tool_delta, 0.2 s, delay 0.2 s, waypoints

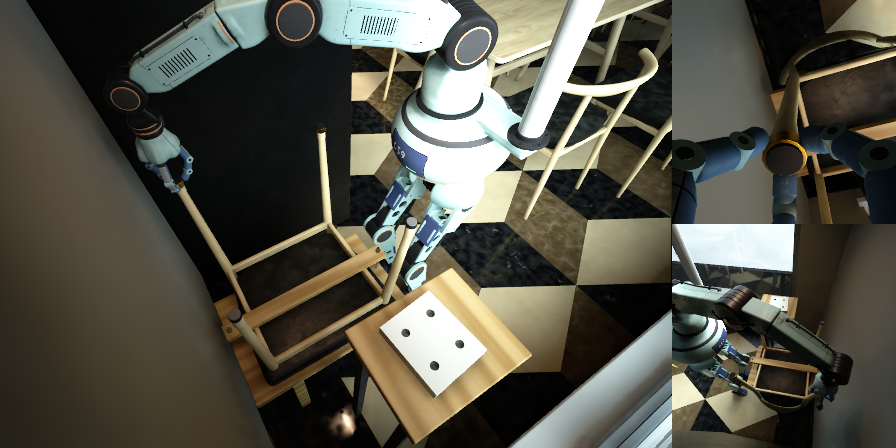R -411 633 631, 0 100 0, 97 0 -26, 27, tips 0 -21 147, 19 10 147, -19 11 147. Base. Camera 740, -2 79 61, 100 2 0

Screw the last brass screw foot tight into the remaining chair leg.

R500500499500500603485t500513494i480490490m518488490 B500500500
